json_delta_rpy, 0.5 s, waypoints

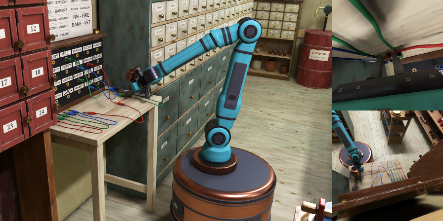R 578 90 18, 74 -20 -64, 27 96 0, 24. Camera -354 1794 678, 35 -86 -36, -92 -39 4

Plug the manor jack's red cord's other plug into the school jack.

{"arm": {"position": {"x": 2.4, "y": -0.8, "z": -2.5}, "rotation": {"roll": -0.1, "pitch": 0.0, "yaw": 0.0}, "grip": 0.00}}
